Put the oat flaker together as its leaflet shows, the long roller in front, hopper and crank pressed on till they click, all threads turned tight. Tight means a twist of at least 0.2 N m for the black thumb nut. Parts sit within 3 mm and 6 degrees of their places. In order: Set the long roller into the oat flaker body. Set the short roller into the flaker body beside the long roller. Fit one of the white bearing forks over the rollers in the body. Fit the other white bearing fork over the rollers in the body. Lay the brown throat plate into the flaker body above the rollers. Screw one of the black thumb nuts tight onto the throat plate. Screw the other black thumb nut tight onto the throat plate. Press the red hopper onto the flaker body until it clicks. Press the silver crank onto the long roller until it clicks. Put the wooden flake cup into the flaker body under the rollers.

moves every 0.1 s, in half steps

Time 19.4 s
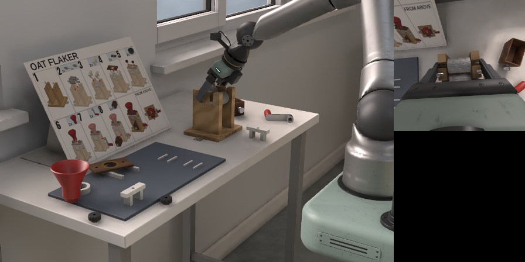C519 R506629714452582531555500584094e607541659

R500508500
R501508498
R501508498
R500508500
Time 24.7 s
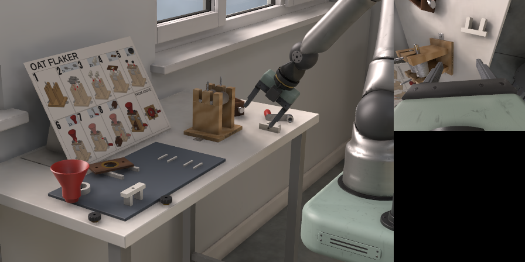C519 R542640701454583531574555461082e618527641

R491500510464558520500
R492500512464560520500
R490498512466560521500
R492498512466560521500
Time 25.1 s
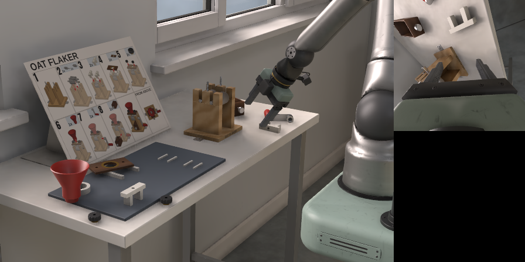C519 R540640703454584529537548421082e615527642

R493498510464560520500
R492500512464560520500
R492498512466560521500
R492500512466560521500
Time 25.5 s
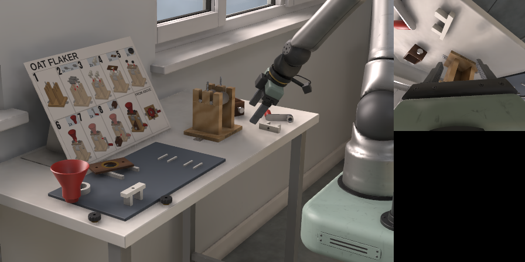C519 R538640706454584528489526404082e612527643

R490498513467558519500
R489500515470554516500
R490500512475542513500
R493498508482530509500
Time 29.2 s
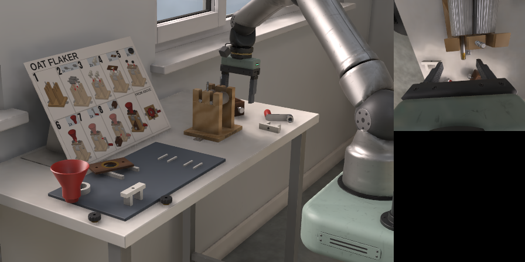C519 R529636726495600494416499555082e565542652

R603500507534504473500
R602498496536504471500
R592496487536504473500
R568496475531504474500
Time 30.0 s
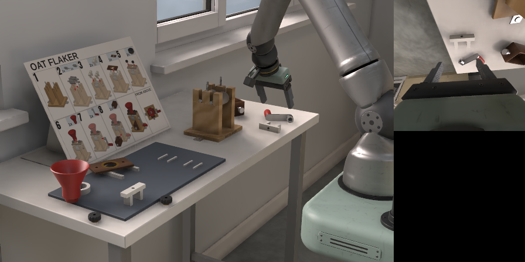C519 R558636718529588537420501560082e554528626

R450524451530502478500
R447526461527502481500
R458528472521502486500
R477528487513502492500
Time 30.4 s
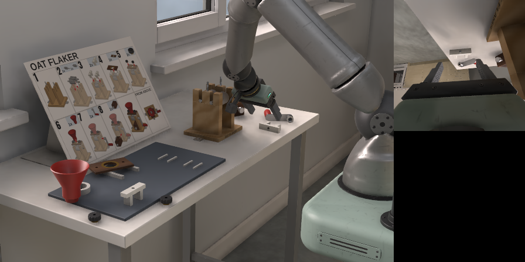C519 R548643708542573554421500562082e531539610

R494526500
R503518505501500498500
R501508503
hold
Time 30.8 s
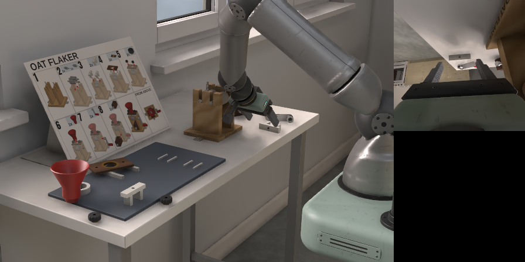C519 R547646708544571555422500562082e527543609

hold
hold
hold
hold
R510518514
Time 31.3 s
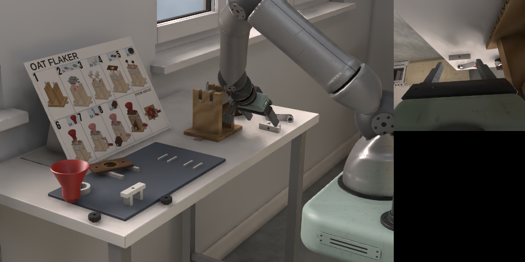C519 R547646708544571555421500562082e527543609

R521534527
R522538530
R519530525
R512520516
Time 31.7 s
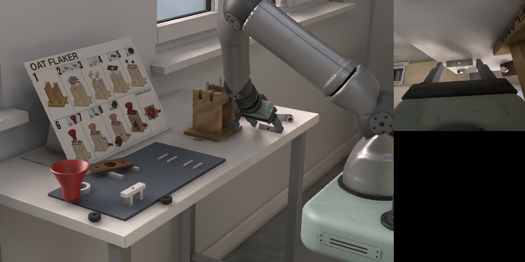C519 R552654715544571555422500562082e524550616

hold
R500500500
R500500500500500500481
hold
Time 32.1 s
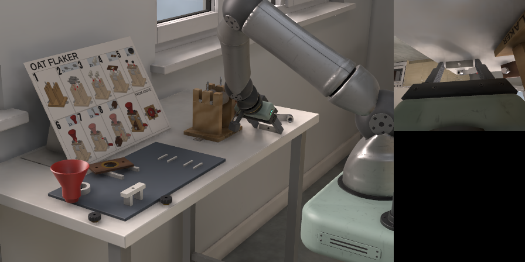C519 R552655715544571555422500562067e524551617

hold
hold
hold
R500500500500500500493
R500500500500500500504
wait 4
R500480500
R500456500499496497500
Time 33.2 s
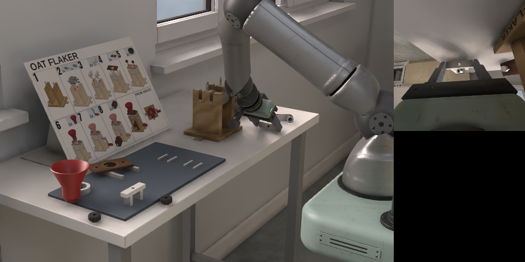C519 R552652715544571556421500562068e525549617

R497442497490482486500e542446494
R495438494479466474500e554438496
R494440494472456468500
R492444493473454466500
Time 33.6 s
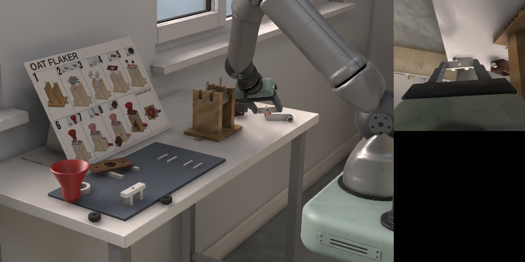C519 R551640714543571556411521541068e535537615

R490450493473452466500
R490454493473452466500
R488456492473452466500
R488458492473452466500
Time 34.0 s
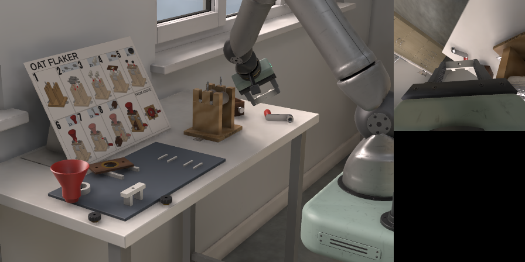C519 R548628712540572556414551495068e546528614

R488460492475452467500
R487460494475452467500
R483462493475452467500
R483464495475452467500
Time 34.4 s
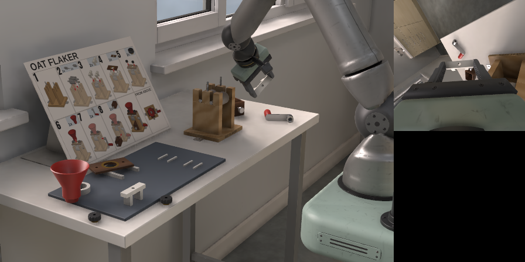C519 R545619710538573557439566456068e555522613

R480466498475452465500
R477466499476452463500
R475468500478452464500
R472470504478454464500
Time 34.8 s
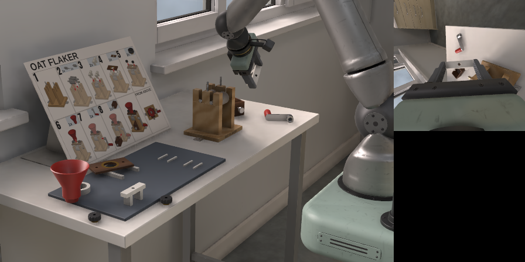C519 R540612710537573557479567429068e560520613

R470474508476454463500
R468476509476454461500
R465478510478452462500
R462482513478452462500
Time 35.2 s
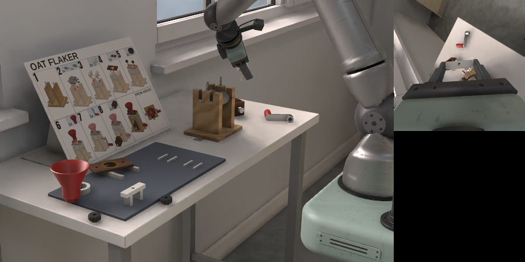C519 R534607712538572558519555419068e559521615

R462484515478454462500
R459488517476454461500
R455492517476454461500
R454496519478456462500
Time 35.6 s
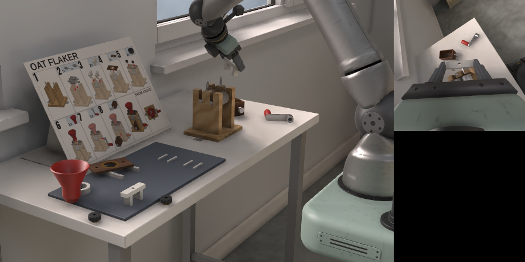C519 R523605716539571558564525427068e556524620

R456508520480458464500
R459522517480460469500
R474532511486472479500
R488536505491484489500
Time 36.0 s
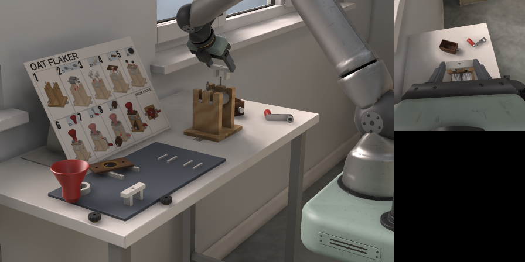C519 R516609719539571559582503443068e551529625

R497524501497492495500
R500510500
R498502499500500500500
hold
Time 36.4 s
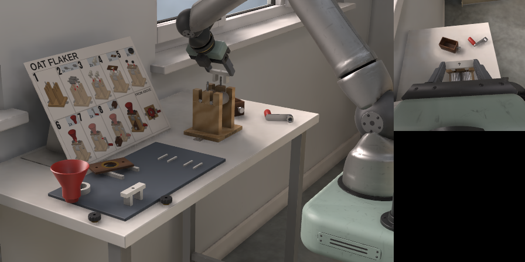C519 R516612719538571559584500446068e550530626

hold
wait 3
R500502500
R500506500501500498500
R500510500
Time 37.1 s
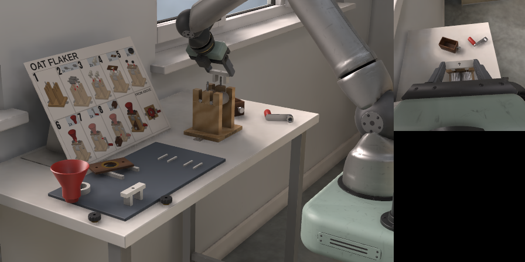C519 R516612719538571559584500446068e549531626

R500510500
R502510501
R500510500
R500510500
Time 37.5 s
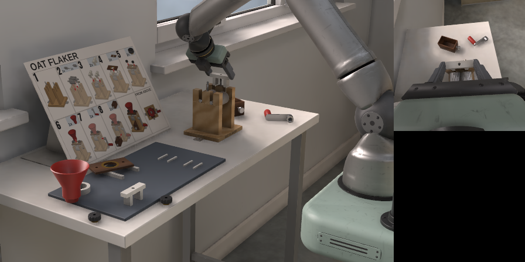C519 R516615719539570560584500446068e549532626

R500510500
R500510500
R500510500
R500512500
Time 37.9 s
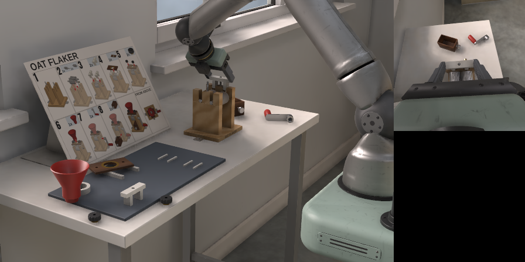C519 R516617719539570560584500446068e548532627

R500512500
R500512500
R500510500
R500510500
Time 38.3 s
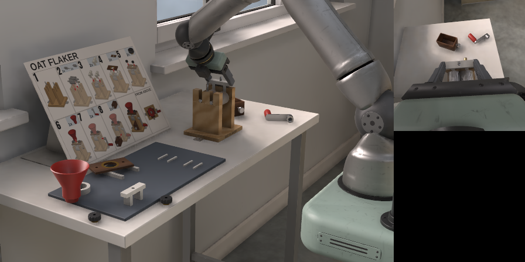C519 R516620719539570560584500446068e547533627

R500508500
hold
hold
R500500500500500500510
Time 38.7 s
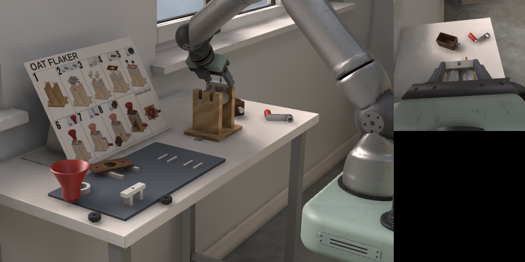C519 R516621719539570560584500446068e547534627

hold
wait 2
R499498497
R492480485
R484460472499500502500
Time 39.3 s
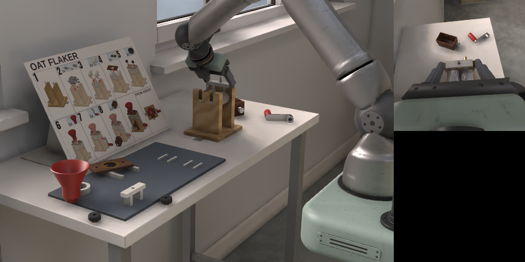C519 R515619718539570560584500446078e547533626

R482438465494500506500
R482428463488500511460
R479436452484498516460
R472452437483496522464
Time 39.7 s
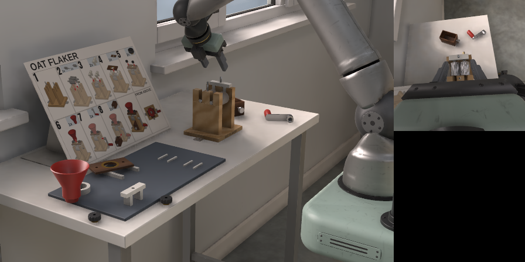C519 R511605709532577554584503446039e554525621

R462470413478494531500
R452484391475492540500
R445494382474490549500
R441500379474490555500
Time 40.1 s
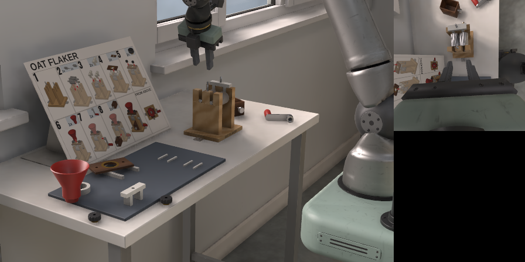C519 R501601687505591541585518450033e567516612

R443504380478490552500
R445506380481490547500
R448514379483492534500
R453520381485494521500
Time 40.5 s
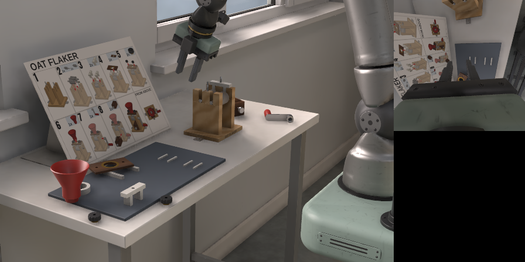C519 R489602660471592527578539451033e577511603

R455528383483496507500
R459536384478498495500
R462544386476498484500
R464550386472496481500
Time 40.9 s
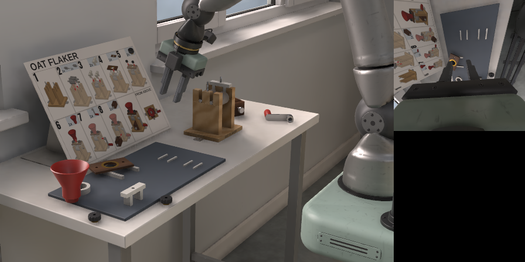C519 R481608638471595514579532448033e572512601

R466554387468496482500
R465556391465496485500
R463558392465496491500
R464560393468496496500
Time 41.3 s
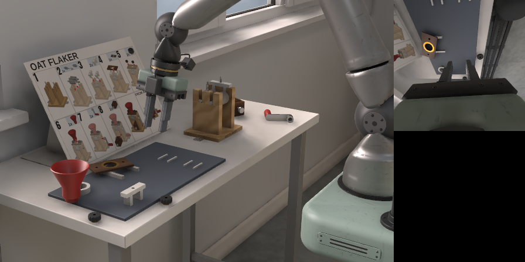C519 R472622610484598487584507446033e559518607

R465558399474498502500
R467556410479500506500
R476550436488500505500
R484542466495500503500
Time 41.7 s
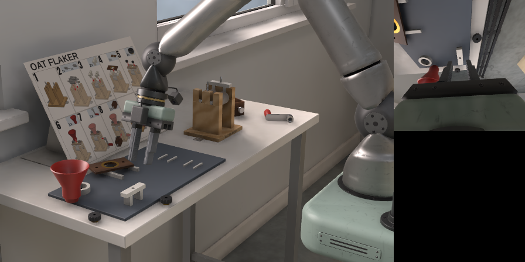C519 R466634591482594472584500446033e549525610

R490524484497500503500
R497510495
hold
hold
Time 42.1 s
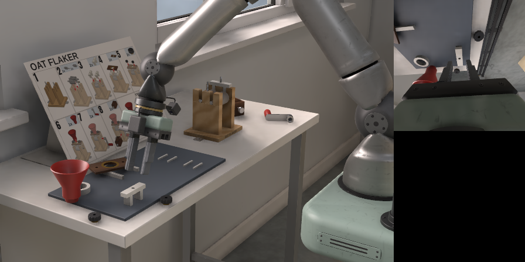C519 R465638589481594471584500446033e546526611

hold
hold
hold
R496520492
R493540487
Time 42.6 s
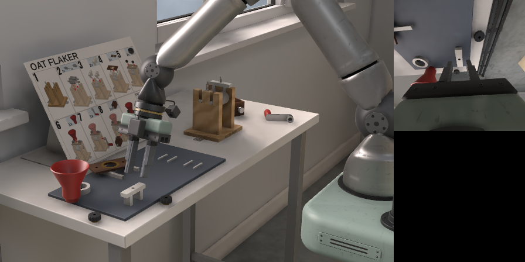C519 R464641588481594471584500446033e545527611

R492546487
R493538489
R494524492
R499510497
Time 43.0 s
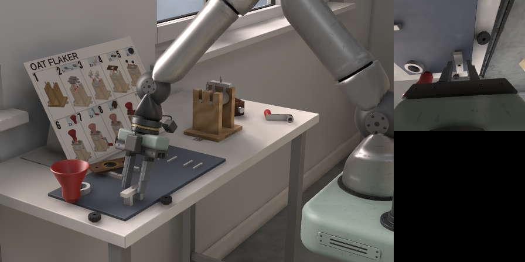C519 R463648586481594471584500446033e540531611

hold
R500500500
R500500500500500500480
R500500500
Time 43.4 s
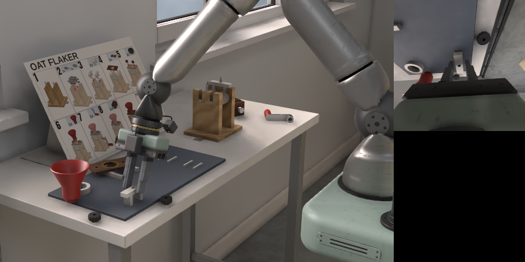C519 R463648586481594471584500446018e540531611

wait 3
R500500500500500500495
hold
hold
R501484503
R503468509501502498500
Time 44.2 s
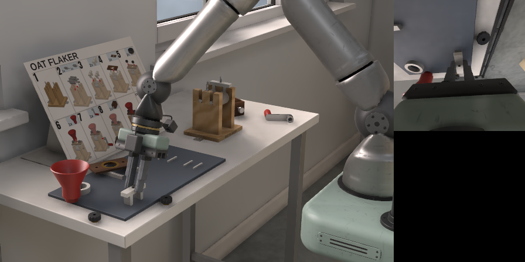C519 R463647586481594471584500446017e541531611

R511460531501508498500
R521464555503514499500
R529466580506522500500
R533470596510530501500
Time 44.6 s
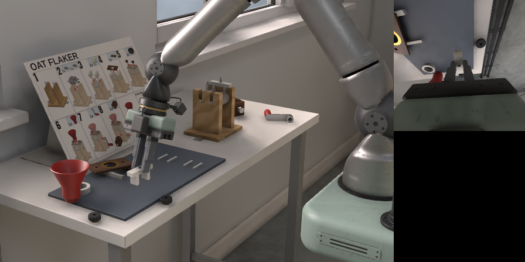C519 R466639595480594474579501439017e549525611

R534470605513538504500
R536470607518542510500
R536470607521544513500
R535470609521548515500
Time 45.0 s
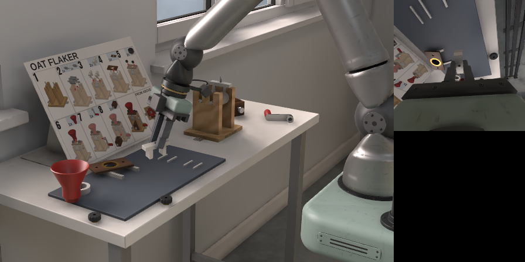C519 R475632621468595496554515417017e561518607

R534470607516548516500
R536470607510548514500
R538470606503548509500
R539472604496546505500
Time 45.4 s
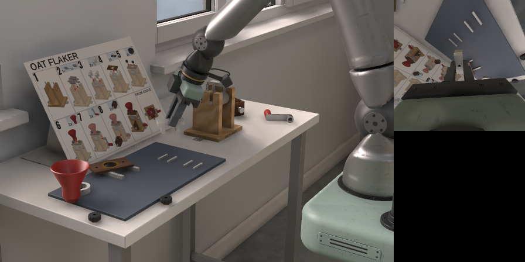C519 R483625644461591516519525405017e568514604

R539472602489546501500
R542472601484544499500
R540472599480542498500
R540472599480542498500
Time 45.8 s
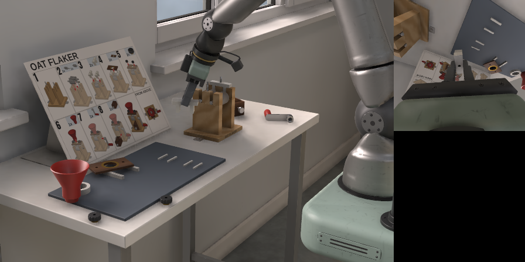C519 R491619667467593518486514402017e569515609

R540472599484540499500
R540472599485536500500
R539472598489534503500
R537476597494532505500
